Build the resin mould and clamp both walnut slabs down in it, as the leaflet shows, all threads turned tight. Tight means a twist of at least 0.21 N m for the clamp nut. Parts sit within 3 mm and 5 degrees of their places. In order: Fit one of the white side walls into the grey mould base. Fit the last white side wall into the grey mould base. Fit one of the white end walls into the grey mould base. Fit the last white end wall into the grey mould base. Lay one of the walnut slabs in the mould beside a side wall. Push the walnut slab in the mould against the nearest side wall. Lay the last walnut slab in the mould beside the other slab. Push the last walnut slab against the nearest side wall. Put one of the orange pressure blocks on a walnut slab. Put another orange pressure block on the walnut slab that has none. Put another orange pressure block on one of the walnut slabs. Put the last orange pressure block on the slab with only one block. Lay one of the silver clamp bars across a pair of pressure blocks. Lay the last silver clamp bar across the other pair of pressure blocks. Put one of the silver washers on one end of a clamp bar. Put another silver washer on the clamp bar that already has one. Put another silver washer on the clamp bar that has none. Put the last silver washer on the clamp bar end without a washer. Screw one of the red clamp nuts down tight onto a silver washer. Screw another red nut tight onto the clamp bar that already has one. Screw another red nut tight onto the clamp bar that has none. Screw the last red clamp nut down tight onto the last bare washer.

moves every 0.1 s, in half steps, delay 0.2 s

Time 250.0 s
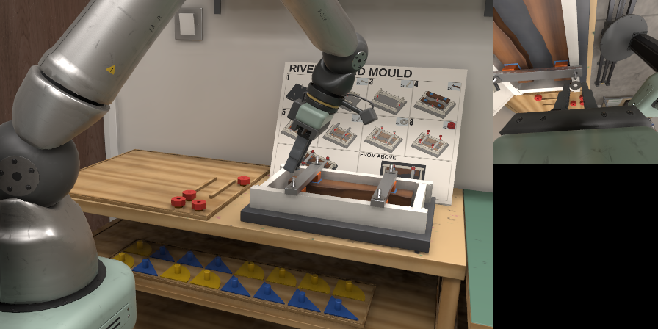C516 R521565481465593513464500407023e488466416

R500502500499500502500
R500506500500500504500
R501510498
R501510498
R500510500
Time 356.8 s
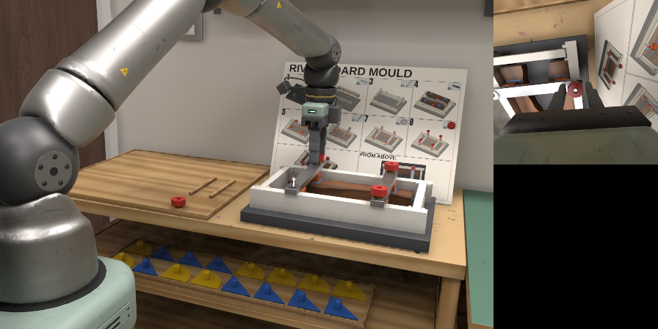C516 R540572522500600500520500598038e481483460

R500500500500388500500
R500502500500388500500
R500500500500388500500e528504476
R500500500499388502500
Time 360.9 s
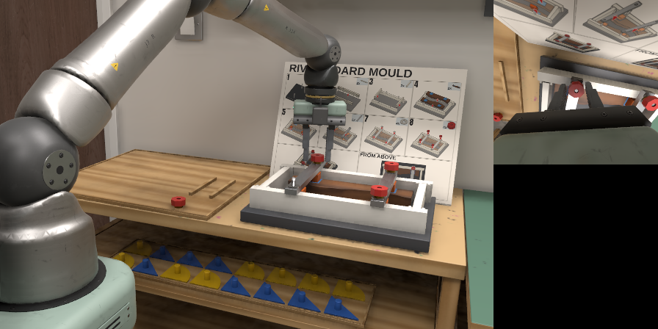C516 R540572522500600500600500491037e473485468

R493462496500492500500
R477460493500472500500
R459468488500450500500
R450482484500436500500e479456462
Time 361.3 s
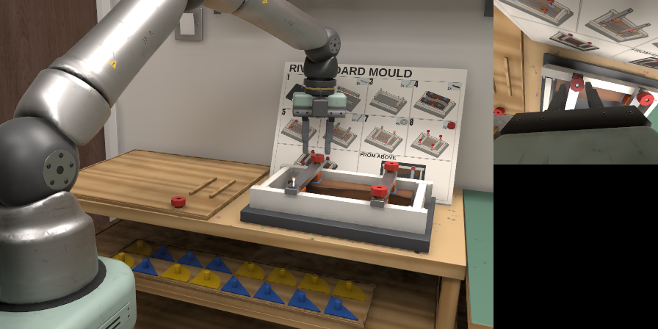C516 R537566521500600500600500501037e471481465

R446494482500432500500
R446500479499430502500
R442500482499430502500
R445500481500430500500
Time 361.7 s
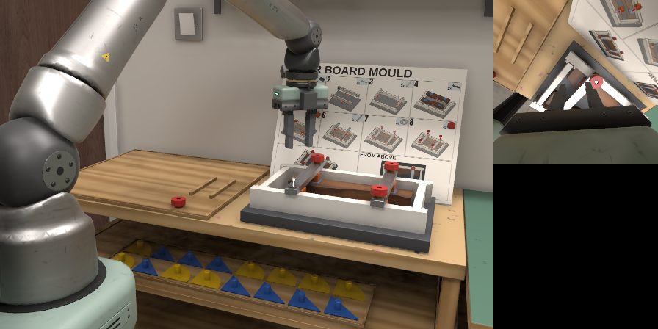C516 R525564517500600500586500550037e466472457

R445500481500430500500
R445500481499432502500
R445502481499432502500
R445504481500430500500
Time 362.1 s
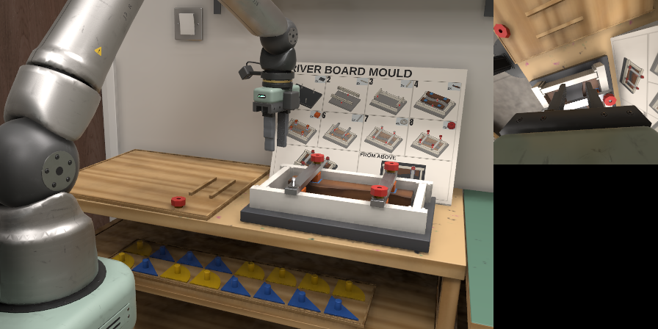C516 R513564513500600500548500588037e462465450

R445506481500430500500
R445510481500430500500
R446514482500430500500
R445516481499432502500
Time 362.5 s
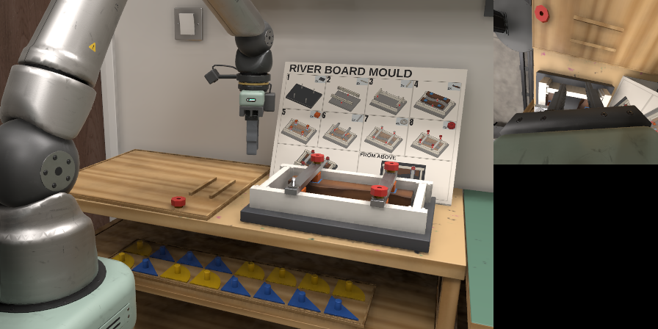C516 R500565509500600500495500600037e458460443

R445518481499432502500
R444520483500430500500
R444520483500430500500
R445522481500430500500
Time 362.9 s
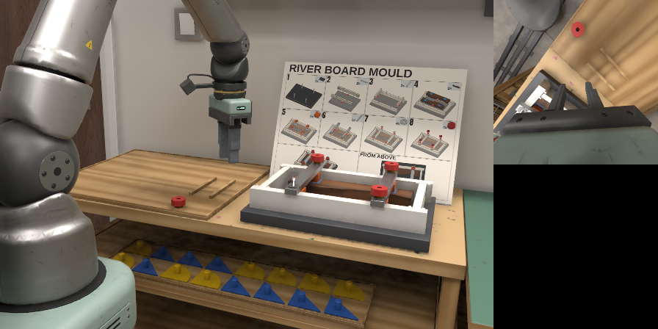C516 R488569505500600500444500583037e455457439

R445522481500430500500
R445520481500430500500
R446522482500432500500
R448526483500436500500
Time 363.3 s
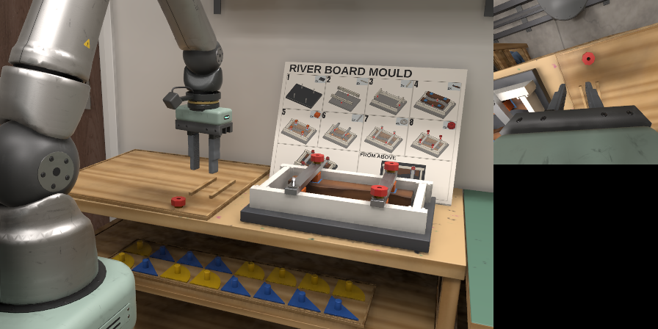C516 R477574501500600500412500547037e453456437

R454528485497444501500
R471534490497464501500
R487536495500484500500
R496522498
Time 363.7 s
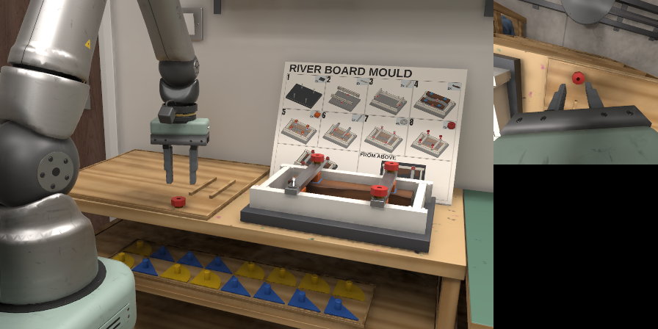C516 R466581497500600500400500502037e453456437

hold
hold
hold
R500508500
R500518500e513506509
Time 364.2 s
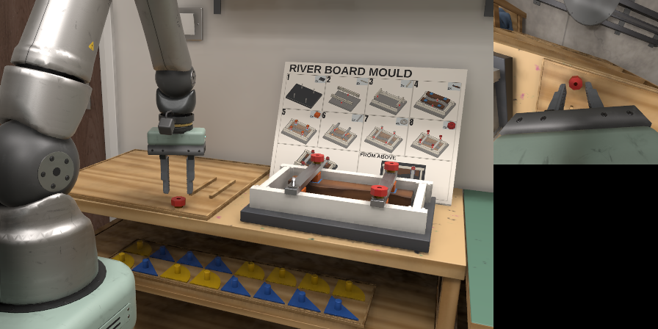C516 R465584497500600500400500500037e453457439

R500524500
R500526500
R500520500
R500510500
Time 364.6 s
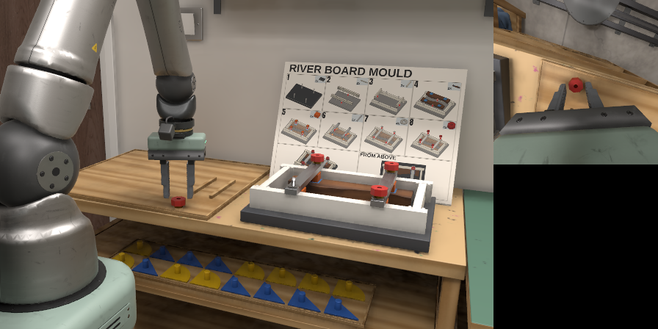C516 R466588497500600500400500500037e456459442

hold
hold
R500500500500500500463
hold
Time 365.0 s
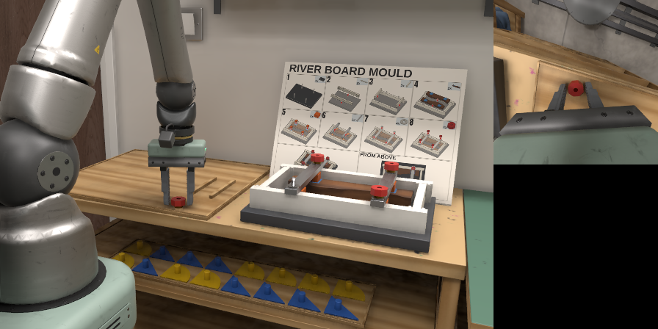C516 R465590497500600500400500500037e456459443

hold
hold
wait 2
R504482500500496500500
R511464496500490500500
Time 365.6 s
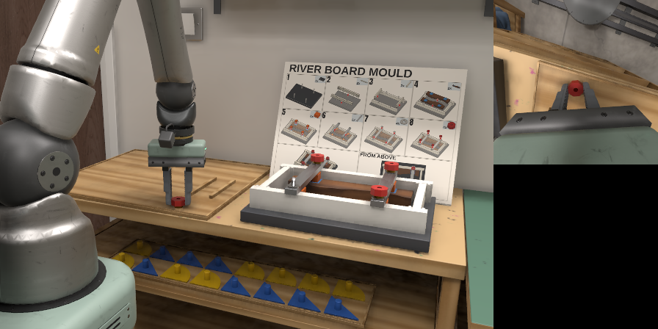C516 R465590497500600500400500500028e456459443

R528450489500472500500
R547442486500452500500
R558440482500442500500
R563440482500438500500
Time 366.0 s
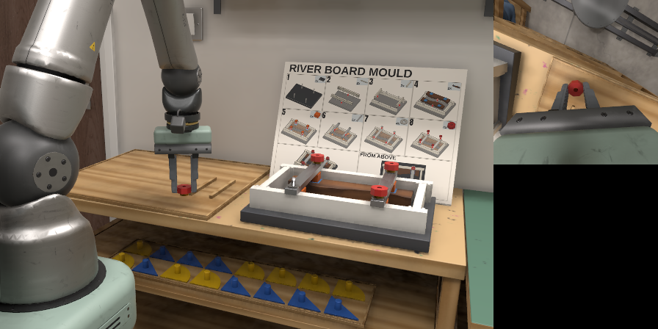C516 R472579495500600500402500478028e456456434

R565444482500434500500
R565448482500434500500
R564454481500434500500
R564462481498434499500
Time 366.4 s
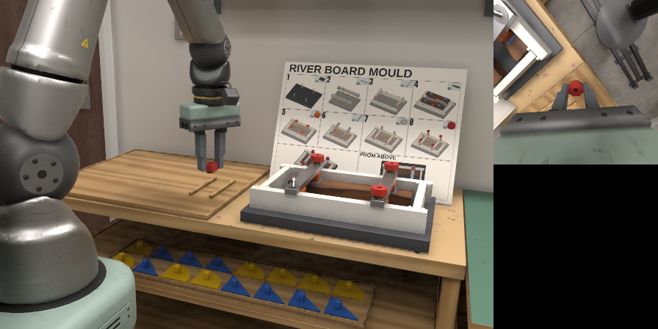C516 R484568491500600500421500439028e456453426

R565470482498434499500
R565478482500434500500
R565486482500434500500
R564492481500434500500
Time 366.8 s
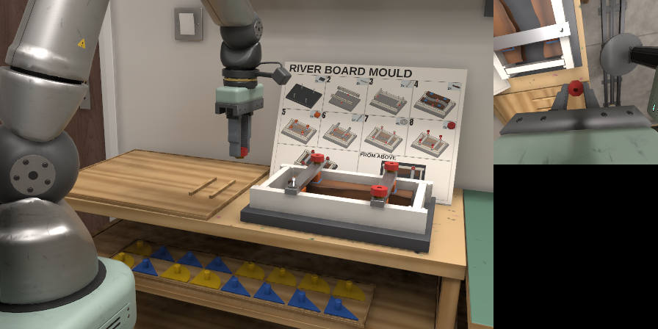C516 R501559486500600500467500406028e460453421

R564498481500434500500
R564500481501436498500
R560506483501440498500
R550514485500448500500
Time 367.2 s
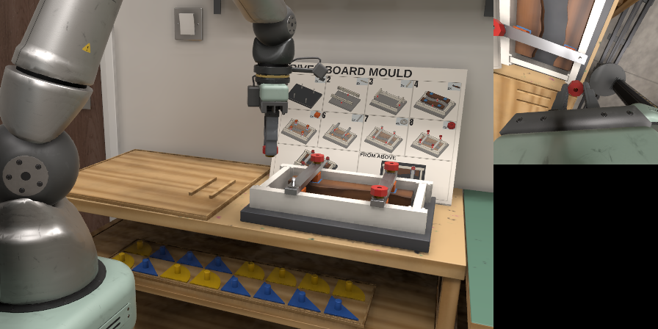C516 R515558482500600500517500401028e468456419

R531522491500468500500
R513526497500488500500
R503518499
R500508500501498498500
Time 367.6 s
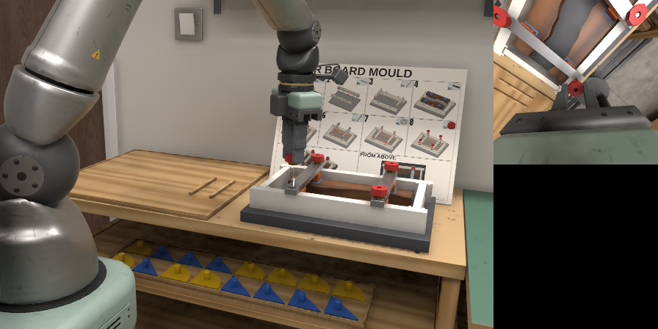C516 R522563480500600500542500409028e475459418

hold
R500500500500500500500
hold
hold
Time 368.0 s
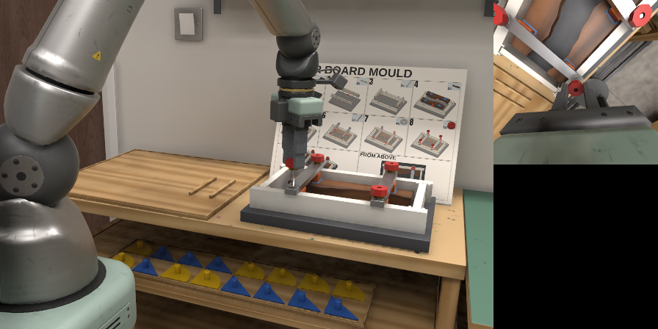C516 R522564480500600500542500409028e475459418

hold
R500504500
R500508500
R500510500
R500510500
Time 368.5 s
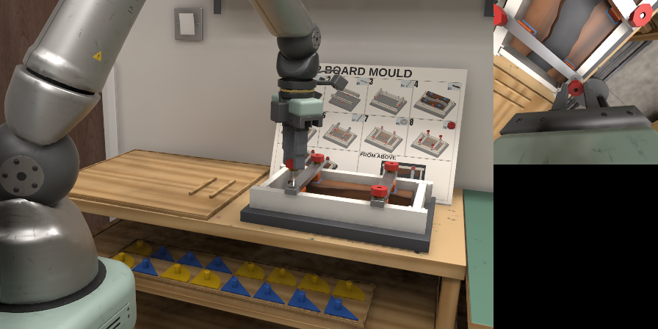C516 R523565480500600500542500409028e475459419

R500512500e513506497
R500512500
R500512500
R500510500
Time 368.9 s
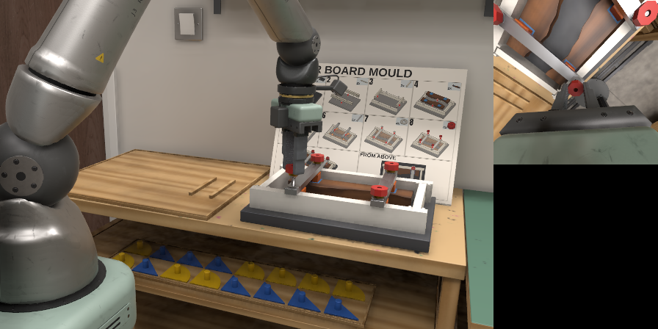C516 R523567480500600500542500409028e477460418

R500510500
R500512500
R500512500
R500510500
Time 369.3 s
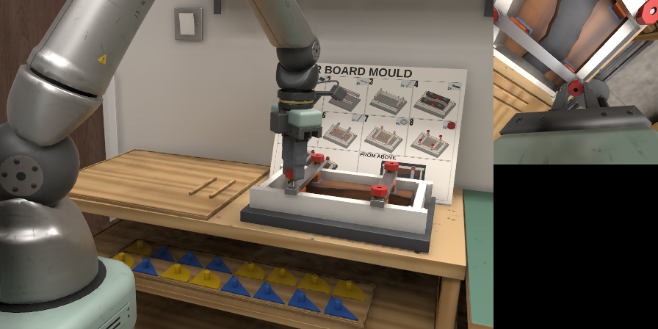C516 R523570480500600500542500409028e478461419

R500508500
hold
hold
R500506500500550500500
R500506500500598500500
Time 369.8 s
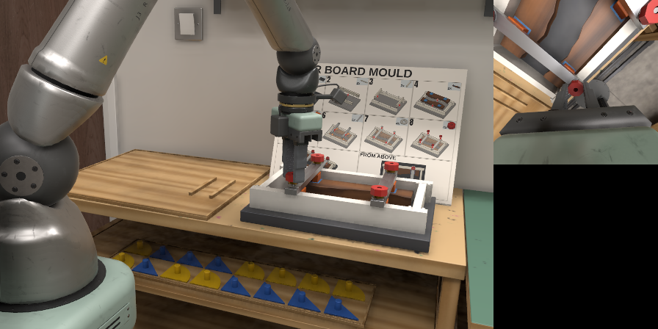C516 R523571480500600500542500409028e479461419

R500506500500612500500
R500506500500614500500
R499506502500614500500
R499506502500614500500
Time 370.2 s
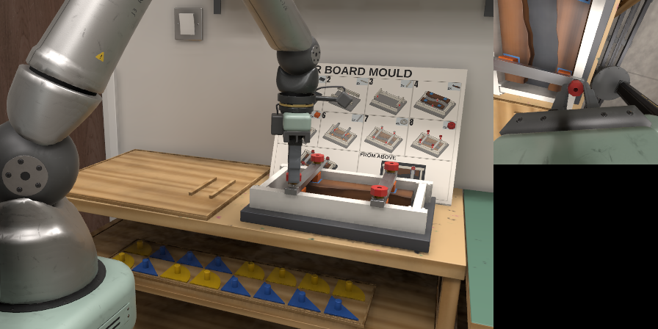C516 R523571480500600500475500403028e475460424

R500506500500614500500
R500506500500614500500
R500506500500614500500
R500506500500614500500
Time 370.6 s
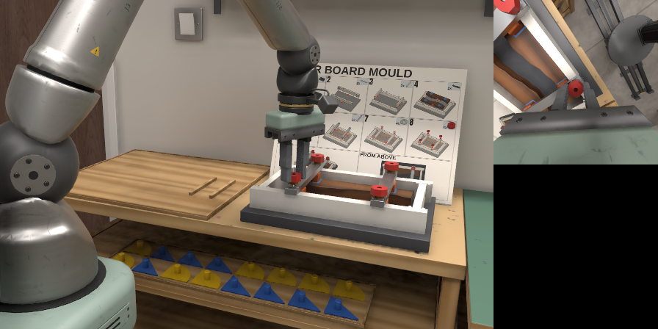C516 R523571480500600500409500458028e471459428

R500506500500614500500
R500506500500614500500
R500506500500614500500
R500506500500614500500
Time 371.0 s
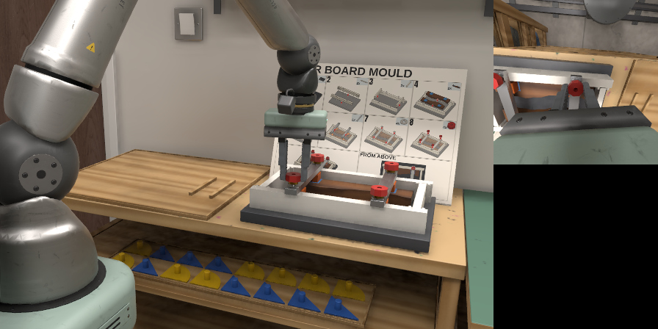C516 R523571480500600500409500542028e468459432

R500506500500614500500
R500506500500614500500
R500506500500614500500
R500506500500614500500
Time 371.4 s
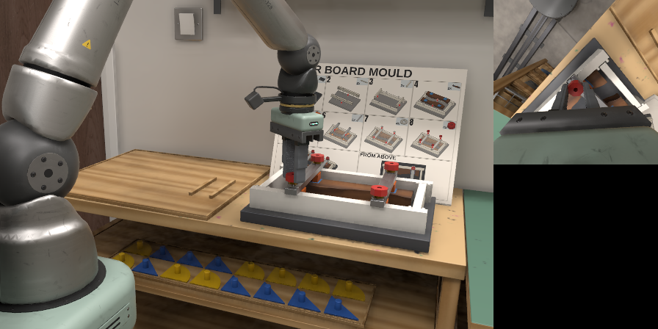C516 R523571480500600500474500596028e464459436

R500506500500614500500
R500506500500614500500
R500506500500614500500
R500506500500614500500
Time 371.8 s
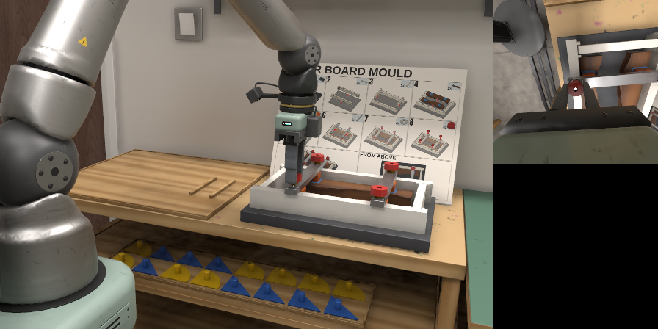C516 R523571480500600500557500582028e461460441

R500506500500614500500e488504519
R500506500500614500500
R500506500500614500500
R500506500500606500500
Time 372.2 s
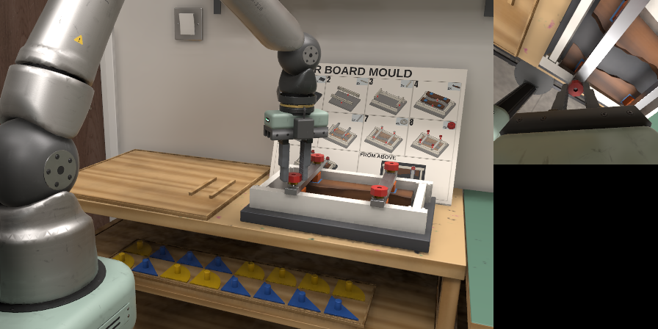C516 R523571480500600500600500509028e457460445

R500506500500566500500
R500506500500524500510
hold
hold
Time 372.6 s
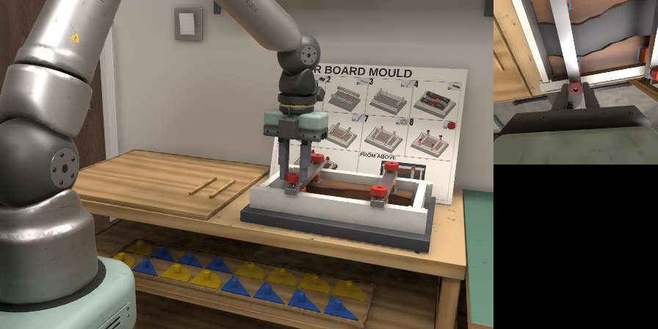C516 R523571480500600500587500451028e455461448

hold
R500500500500492500500
R500500500500452500500
R500500500500412500500
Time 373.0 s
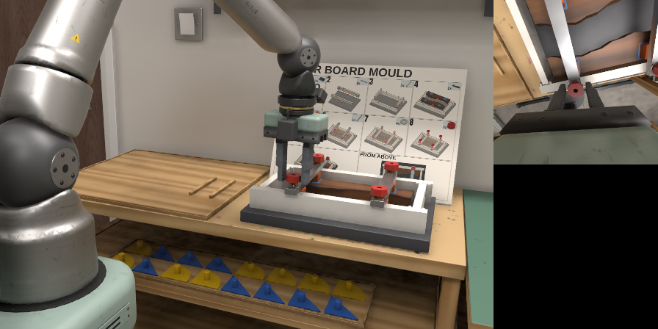C516 R523572480500600500587500450038e455462448

R500500500500396500500
R501500503500392500500
R502500501500390500500
R500500500500390500500
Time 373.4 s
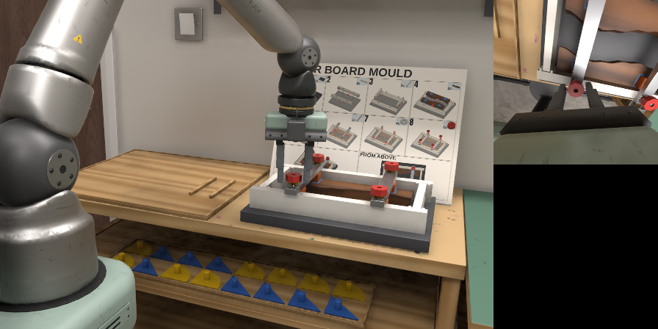C516 R523572480500600500599500514038e459460444

R498500499500392500500
R500500500500392500500
R500500500500390500500
R500500500500392500500
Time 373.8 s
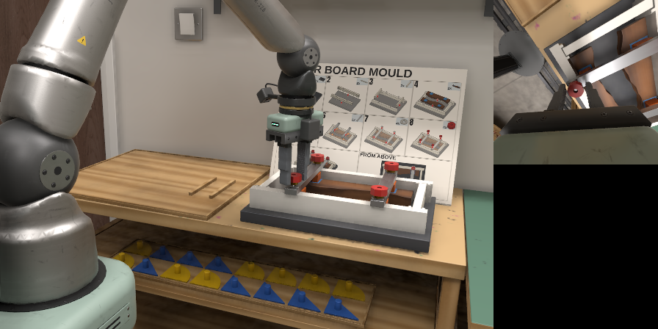C516 R523572480500600500555500583038e462460439

R500500500500392500500
R500500500500392500500
R500500500499392502500
R500500500499390502500
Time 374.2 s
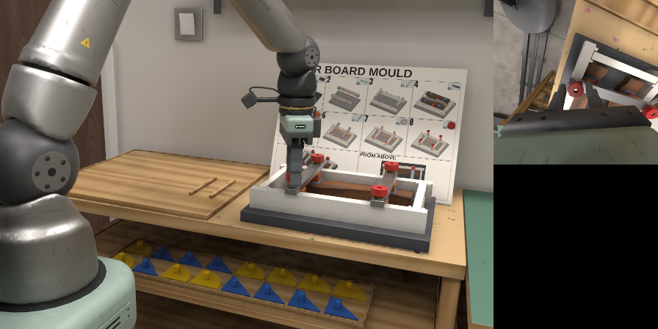C516 R523572480500600500474500597038e465459435

R500500500500390500500
R500500500500392500500
R500500500500392500500
R500500500500392500500
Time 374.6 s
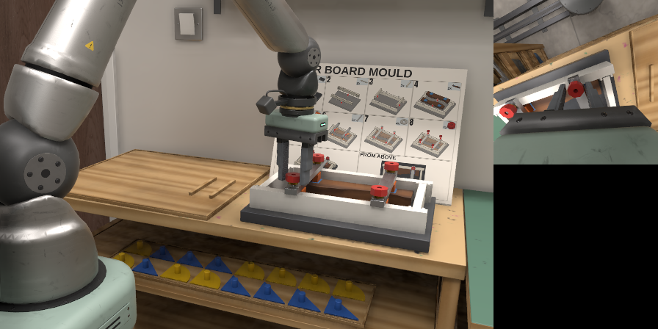C516 R523572480500600500410500544038e468459432

R500500500500392500500
R500500500500390500500e521504477
R500500500500390500500
R501500498500392500500
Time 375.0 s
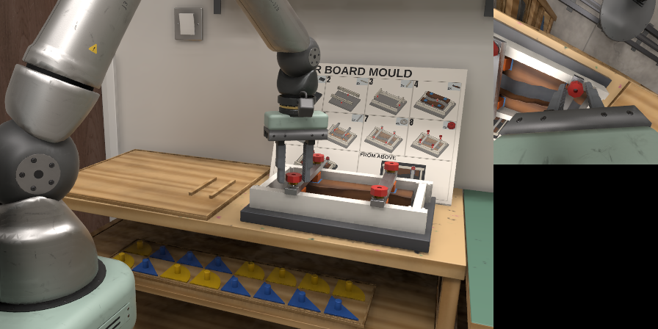C516 R523572480500600500407500462038e472460427

R500502500500392500500
R500500500502392501500
R500500500502392501500
R500500500500400500500
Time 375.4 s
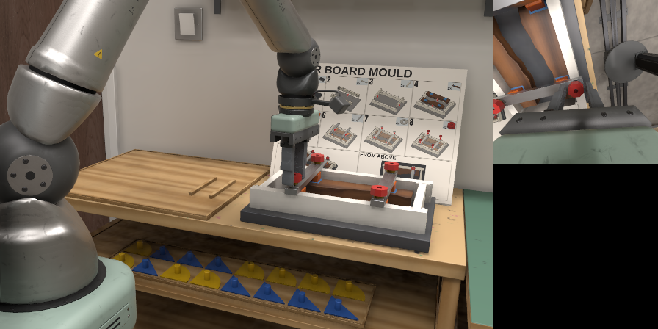C516 R523572480500600500467500406038e476460423

R500500500500438500500
R500500500500480500500
hold
R500500500500500500500
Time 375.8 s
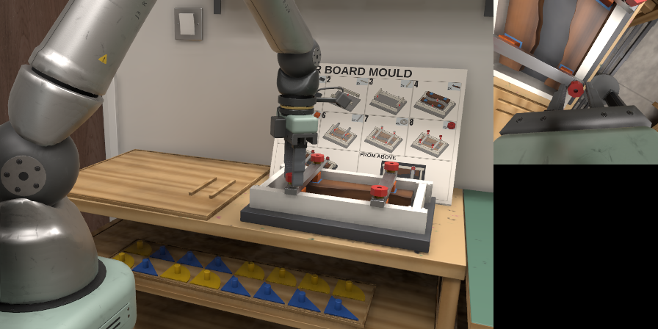C516 R523572480500600500525500403038e479461420

hold
R500500500500500500462
hold
hold
hold
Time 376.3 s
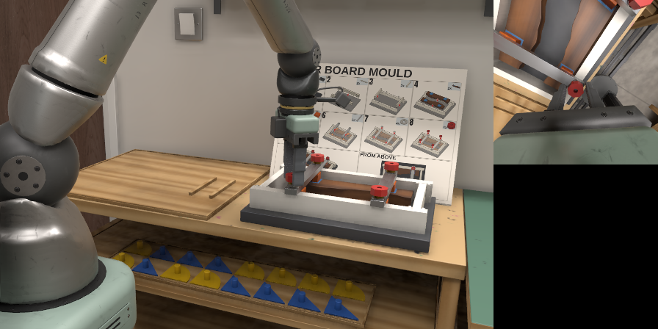C516 R523572480500600500526500403028e478461421

R500500500500510500500
R500500500500550500500
R500502500500594500500
R500502500500612500500
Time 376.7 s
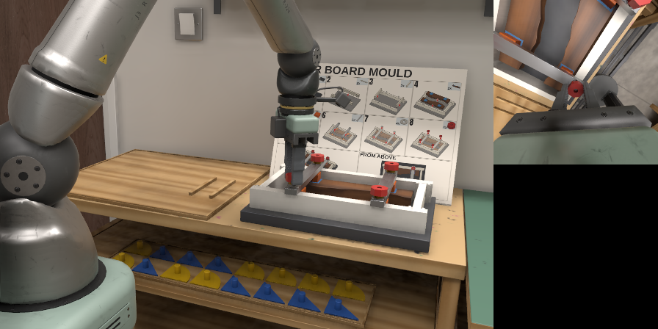C516 R523572480500600500517500401028e478461421

R500502500500614500500
R500502500500616500500
R500502500500616500500
R500502500500616500500
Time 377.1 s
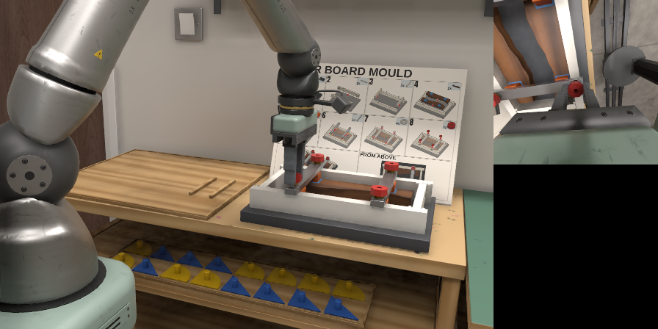C516 R523572480500600500437500422028e473460426

R500502500500616500500
R500502500500616500500
R500502500500616500500
R500502500500614500500
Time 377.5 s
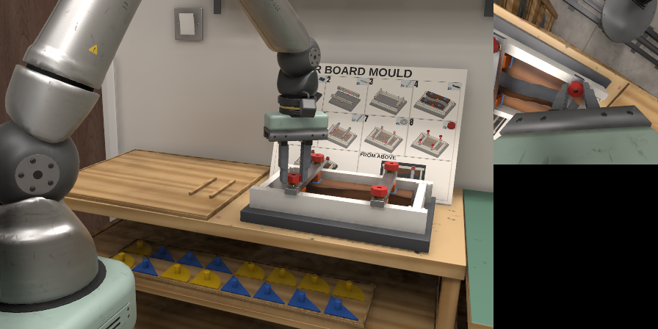C516 R523572480500600500400500502028e469459431

R500502500500614500500
R500502500500616500500
R500502500500616500500
R500502500500616500500
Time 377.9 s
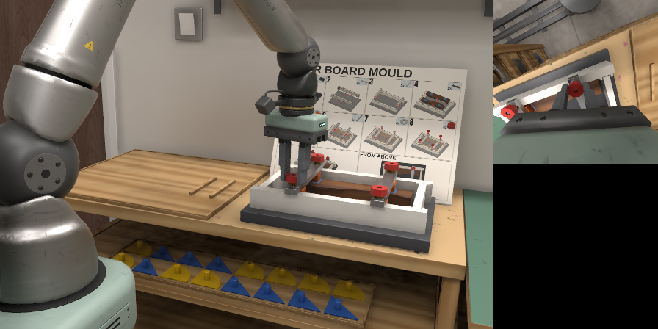C516 R523572480500600500438500579028e466459435

R500502500500616500500
R500502500500616500500
R500502500500616500500e491502513
R500502500500616500500
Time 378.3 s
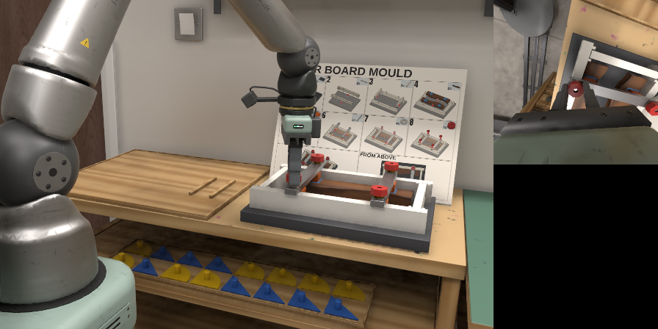C516 R523572480500600500523500597028e462460439

R500502500500616500500
R500502500500616500500
R500502500500614500500
R500502500500614500500
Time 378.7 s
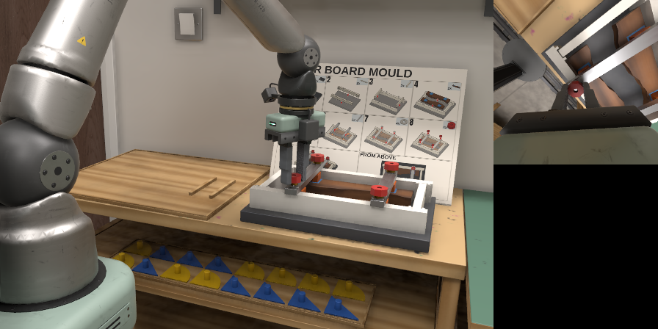C516 R523572480500600500591500542028e459460443

R500502500500608500500
R500502500500568500500
R500502500500522500510
hold
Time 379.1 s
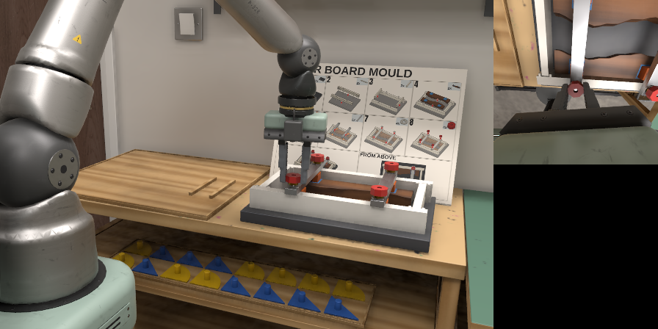C516 R523572480500600500593500463028e456462448

hold
hold
R500498500500492500500
R500498500500454500500
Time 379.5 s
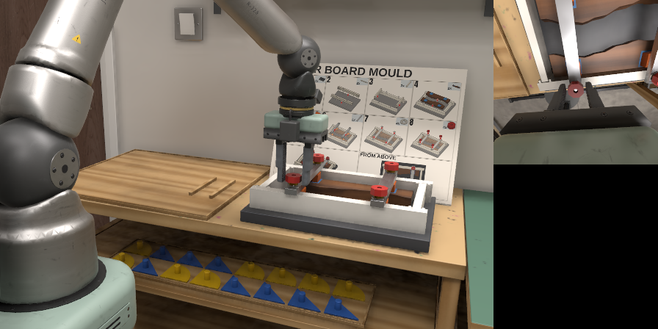C516 R523572480500600500591500459038e456462448

R500500500500412500500
R500500500500394500500
R500500500500390500500
R500500500502390501500
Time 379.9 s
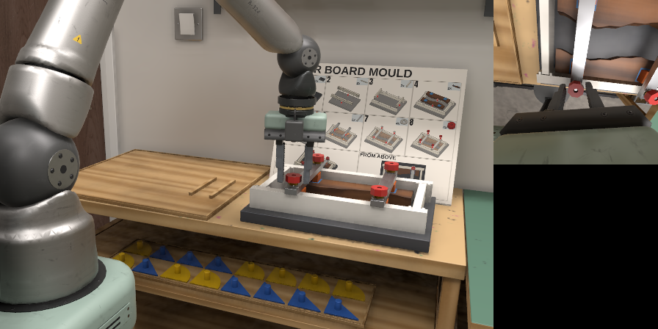C516 R523572480500600500600500504038e458461444

R500500500502392501500
R500500500500392500500
R500500500500390500500
R500500500500392500500
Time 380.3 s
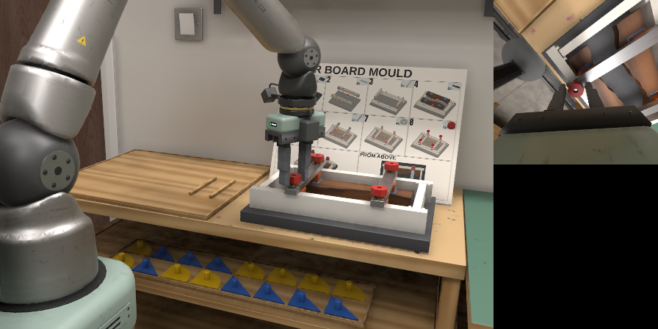C516 R523572480500600500571500570038e461460441

R500500500500392500500
R500500500500390500500
R502500501500390500500
R500500500500392500500
